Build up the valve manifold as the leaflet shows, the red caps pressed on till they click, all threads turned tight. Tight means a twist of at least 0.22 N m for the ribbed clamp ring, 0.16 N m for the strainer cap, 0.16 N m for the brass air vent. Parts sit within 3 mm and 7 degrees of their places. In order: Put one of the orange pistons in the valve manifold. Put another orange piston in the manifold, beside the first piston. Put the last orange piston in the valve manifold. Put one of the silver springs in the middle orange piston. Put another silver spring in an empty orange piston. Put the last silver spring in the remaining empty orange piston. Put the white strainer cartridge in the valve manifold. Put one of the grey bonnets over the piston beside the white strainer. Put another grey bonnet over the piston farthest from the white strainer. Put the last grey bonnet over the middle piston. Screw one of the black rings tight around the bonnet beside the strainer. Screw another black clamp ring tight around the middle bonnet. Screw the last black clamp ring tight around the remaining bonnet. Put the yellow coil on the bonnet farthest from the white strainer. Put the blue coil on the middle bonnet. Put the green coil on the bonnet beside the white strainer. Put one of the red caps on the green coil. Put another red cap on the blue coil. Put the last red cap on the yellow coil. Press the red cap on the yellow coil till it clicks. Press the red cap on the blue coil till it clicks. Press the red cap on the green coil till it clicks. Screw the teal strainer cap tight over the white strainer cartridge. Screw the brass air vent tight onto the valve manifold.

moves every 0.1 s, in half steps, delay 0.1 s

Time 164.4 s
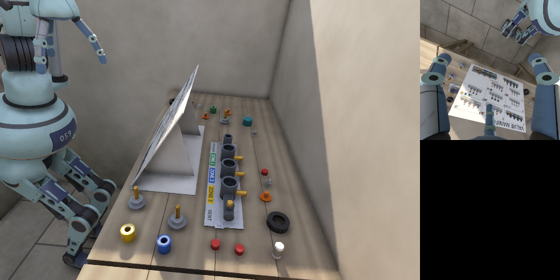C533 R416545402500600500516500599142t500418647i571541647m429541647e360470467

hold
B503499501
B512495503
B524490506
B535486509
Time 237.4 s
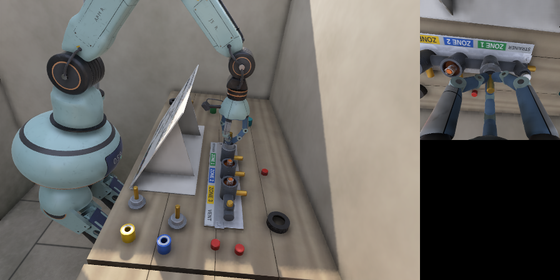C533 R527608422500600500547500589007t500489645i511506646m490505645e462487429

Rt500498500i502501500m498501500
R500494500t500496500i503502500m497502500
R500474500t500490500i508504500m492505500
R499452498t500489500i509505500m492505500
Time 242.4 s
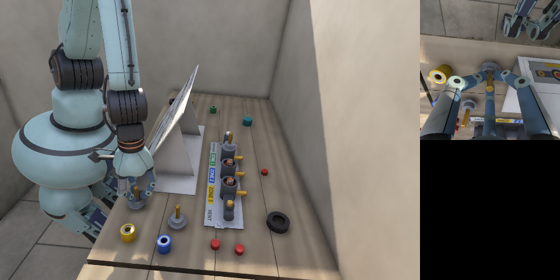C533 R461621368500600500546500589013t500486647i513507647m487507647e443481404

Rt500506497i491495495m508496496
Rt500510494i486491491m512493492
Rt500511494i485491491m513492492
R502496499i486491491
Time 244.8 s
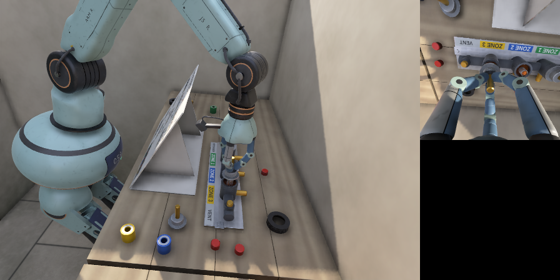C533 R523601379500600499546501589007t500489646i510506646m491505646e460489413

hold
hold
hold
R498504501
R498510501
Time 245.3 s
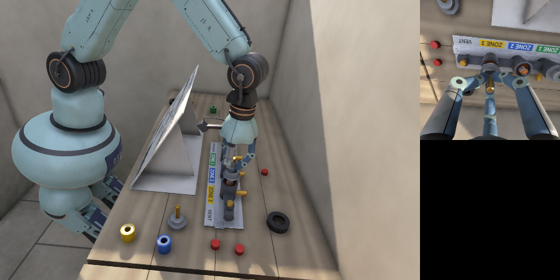C533 R524601379500600500546500589007t500489646i510506646m491505646e461489413

R500520500
R500528500
R500524500
R501516502
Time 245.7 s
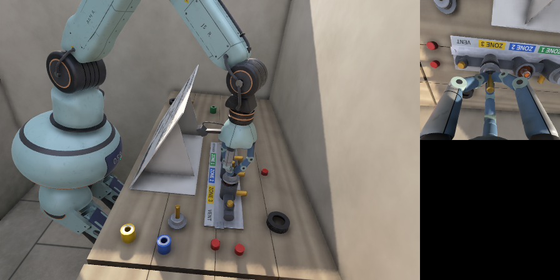C533 R524606379500600500546500589007t500489646i510506646m491505646e462490412

hold
R500502500
hold
hold
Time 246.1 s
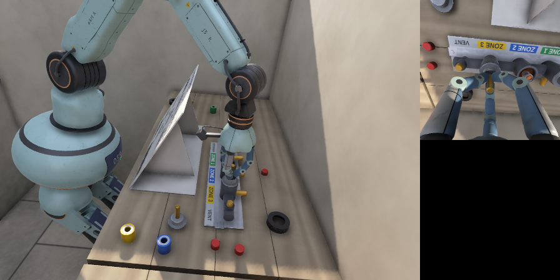C533 R524608379500600500546500589007t500489646i510506646m491506646e463491412

R500500500t500505497i493495496m506497497
R500500500500498500500t500501500i499500500m501500500
Rt500498500i502501500m498501500
R500496500t500496500i503502500m496502500
R500482500t500489500i509505500m491505500
R500466500500502500500t500489500i509505500m491505500
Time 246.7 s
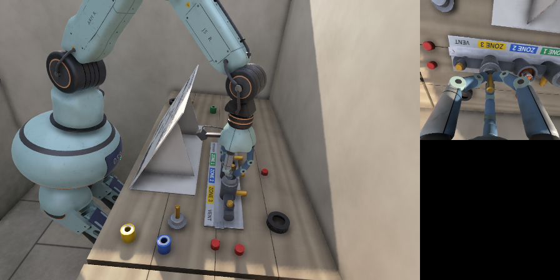C533 R524607379500600500546500589011t500487646i512507647m489507646e463491412

R497458499t500493500i507504500m493504500
R494456496i503502500
R484464487
R469478476m500500501
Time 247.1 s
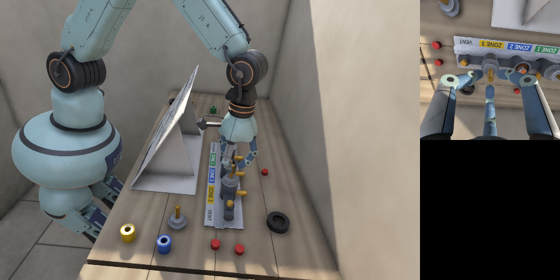C533 R523599379500600500546500589030t500477646i520512647m480511646e459488413

R453492465
R441506455
R435518451
R432526448
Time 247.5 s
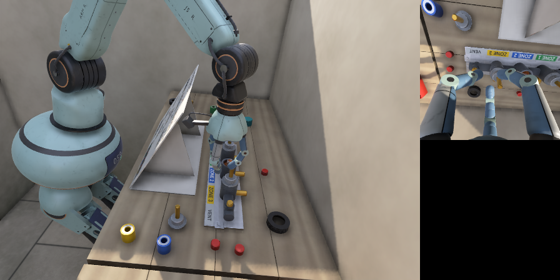C533 R514597371500600500546500589031t500477646i520512647m480511647e454485412

R430532449
R432534450
R438534454
R448532461
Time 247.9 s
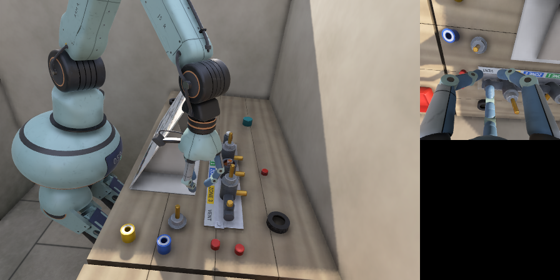C533 R499603360501600500546500589030t500477646i520512647m480511647e451484407

R463528472
R476524484
R489514494
hold
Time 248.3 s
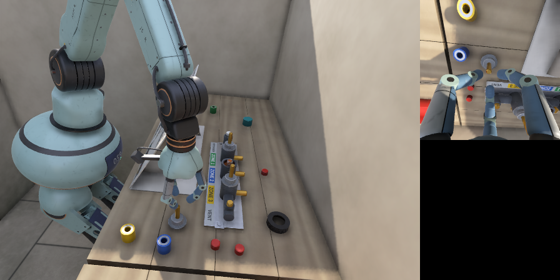C533 R490609354500600500546500589030t500477646i520512647m480511647e450486402

hold
hold
hold
R502512499
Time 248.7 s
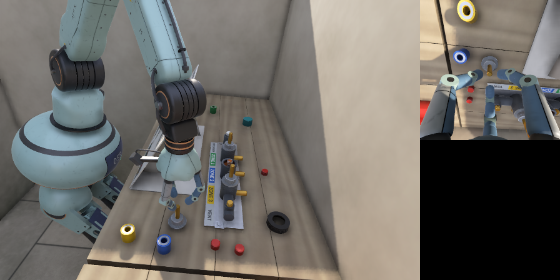C533 R490610354500600500546500589030t500477646i520512647m480511647e451486402

R500524500
R500538500
R500546500
R500540500
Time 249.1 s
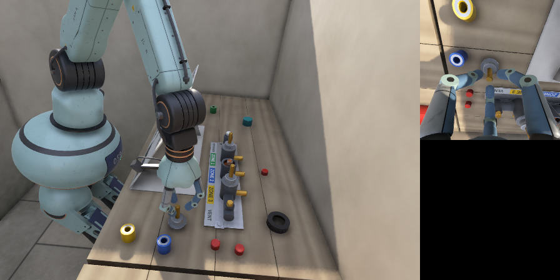C533 R490616353500600500546500589030t500477646i520512647m480511647e453488400

R500528500
R498514501
hold
hold
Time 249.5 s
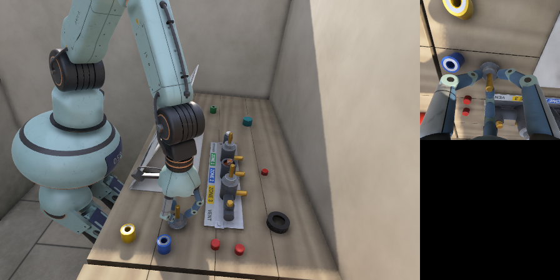C533 R490621354500600500546500589030t500477646i520512647m480511647e455491397

hold
Rt500505500i496497500m505497500
hold
Ri495497500m505497500
Rt500505500i495497500m505497500
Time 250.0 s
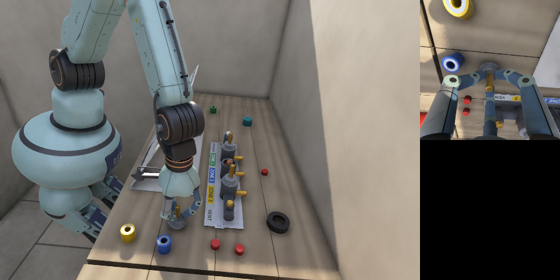C533 R490621354500600500546500589023t500481646i517510647m484509647e455491397

Rt500505500i495497500m505497500
Ri495497500m505497500
Rt500505500i495497499m504497499
Rt500501500i497499499
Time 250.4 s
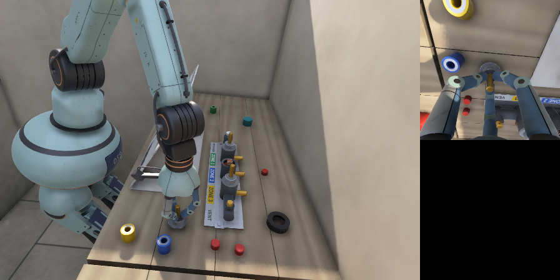C533 R490621354500600500546500589011t500486647i512507647m489506647e455491397

Rt500507496i491495494m510494494
Rt500512493i484491490m517491489
R503498501t500515491i481489487m521489486
R506480504m519490487
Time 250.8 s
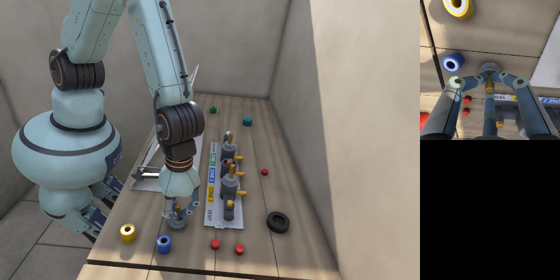C533 R490621354500600500546500589007t500488646i510506646m491505646e455491397

R513460510
R525444518t500509496i488492493m513493492
R538434526
R548426534
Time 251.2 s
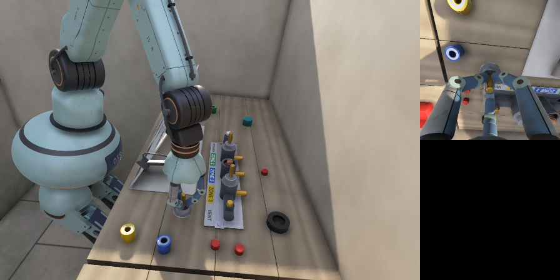C533 R494612356500600499546500589007t500488646i510506646m491505646e453488402

R553422541
R552424544t500511495i486492492m514493492
R550428544t500512493i484491490m516491490
R546436550t500514492i482490488m518490488
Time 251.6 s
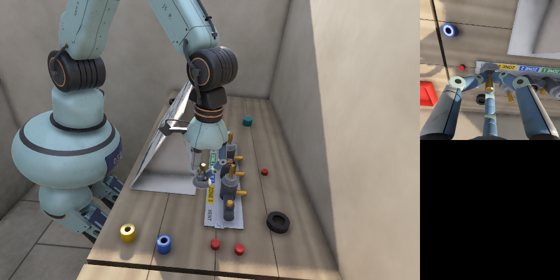C533 R505595365500600499546501589007t500488646i510506646m491505646e450483410

R543446554t500514492m519490487
R538464556
R534482557i482489488
R533504560
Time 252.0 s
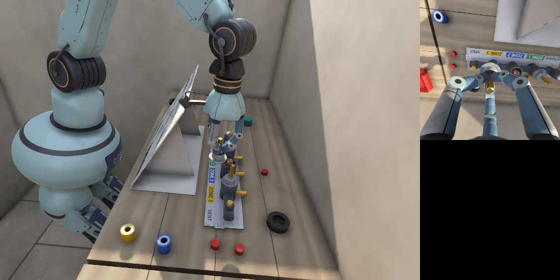C533 R514585377500600499547501589006t500489645i510506646m491505646e448480417

R531522561
R531536561
R529544562
R524546555
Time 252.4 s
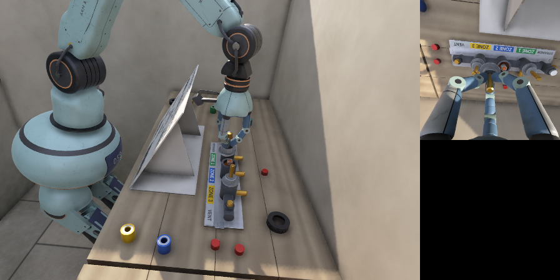C533 R521590391500600499546501589006t500489645i510506646m491505646e452481420

R521546547
R515542533
R508536520
R504520509
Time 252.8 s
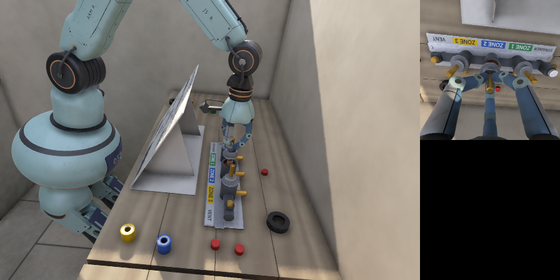C533 R525600400500600499546501589006t500489645i510506646m491505646e458485421

hold
hold
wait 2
R502504499
R503510501
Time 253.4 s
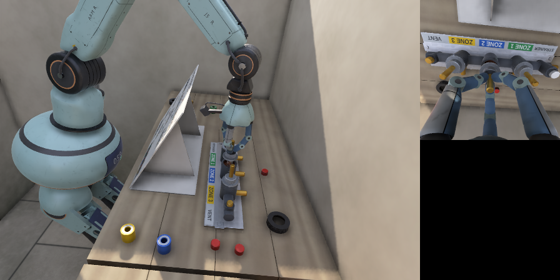C533 R525601400500600500546500589006t500489645i510506646m491505646e459486421

R503522501
R500530500
R500524500
R500514500
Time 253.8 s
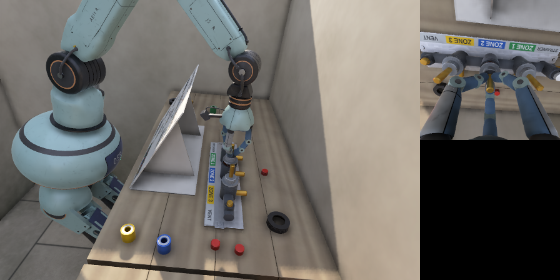C533 R526606400500600500546500589006t500489645i510506646m491505646e461488421

R500506500
hold
hold
Rt500507497i490494495m510495495
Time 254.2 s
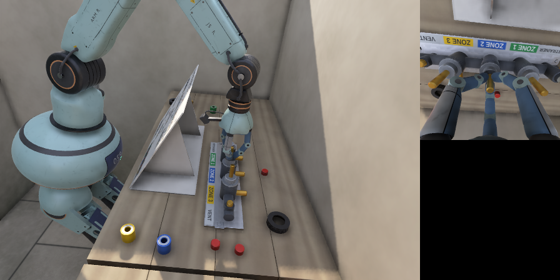C533 R526608400500600500546500589006t500489645i510506646m491505646e462488421

R500500500500498500500t500499500i499500500m501500500
Rt500498500i502501500m498501500
R500498500t500496500i503502500m496502500
R500484500t500490500i509505500m489506500
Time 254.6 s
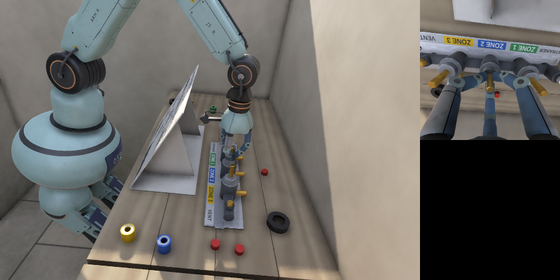C533 R526607400500600500546500589010t500486646i512507646m490506646e462488421

R500468500500502500500t500477500i521512499m478513499
R501456504t500471500i526515500m473516500
R499454509500500500500t500478500m479512500
R498460527500496500500t500488500
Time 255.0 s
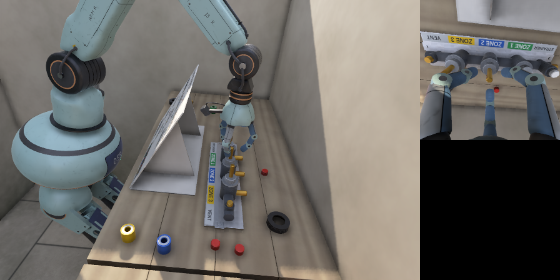C533 R526600401500600500546500589058t500462646i532518646m469518646e459486422

R495468547500492500500
R495478573500488500500
R497488594500486500500
R499494604500486500500
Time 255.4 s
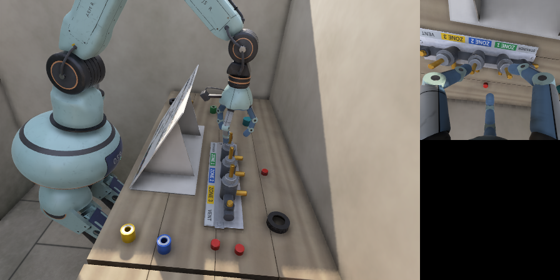C533 R525594413501600499540500591075t500455646i539523646m461522646e454482426

R502502607501484502500
R506506605503484501500
R509508608502484499500
R511510608502484499500
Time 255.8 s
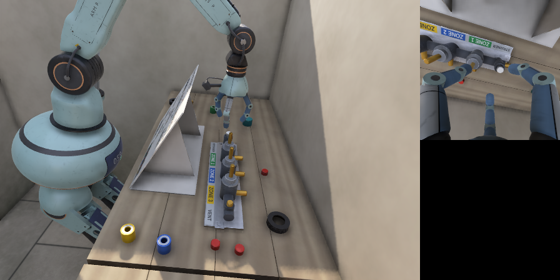C533 R526594436500600499530501596075t500455646i540523646m461522646e454482433

R511514608503484501500
R512516605501484502500
R515516606500484500500
R515516606502484499500
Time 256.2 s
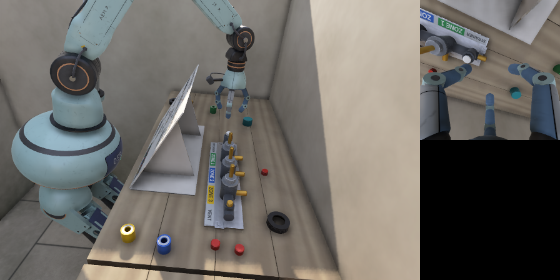C533 R528597460500600499518501598075t500455646i540523646m461522646e458485441

R509516608502484499500
R502518607502484499500
R493518606502484499500
R480518605502484499500
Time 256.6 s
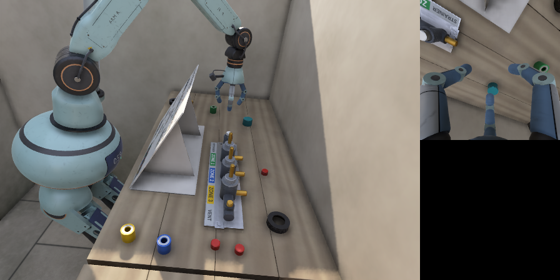C533 R530601483500600499506501600075t500455646i540523646m461522646e463490451

R467518600502484499500
R451518593502484499500
R438520587502484499500
R430520578502484499500
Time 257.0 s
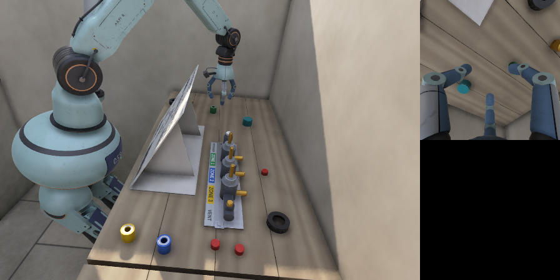C533 R521605505501600499494501600075t500455646i540523646m461522646e463493461

R423520572501484502500
R416520564501484502500
R412520561500484500500
R408522556500484500500
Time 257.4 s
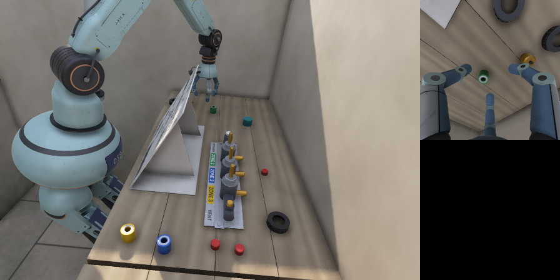C533 R504610521501600499482501598075t500455646i540523646m461522646e459493469

R407524553503484501500
R406526551503484501500
R407526548501484502500
R414528543501486502500
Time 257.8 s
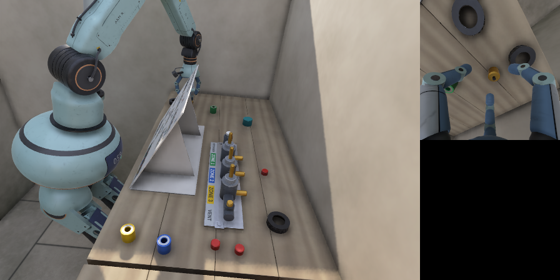C533 R484615532501600500470500595075t500455646i540523646m461522646e452493476

R425530534501488502500
R447526524500492500500
R469522515500496500500
R486512508
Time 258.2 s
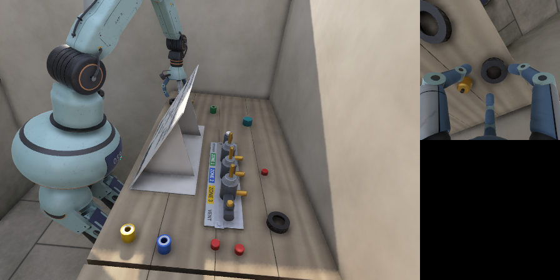C533 R469621539501600500463501593075t500455646i540523646m461522646e447494483

R496504501
hold
hold
hold
R502506499
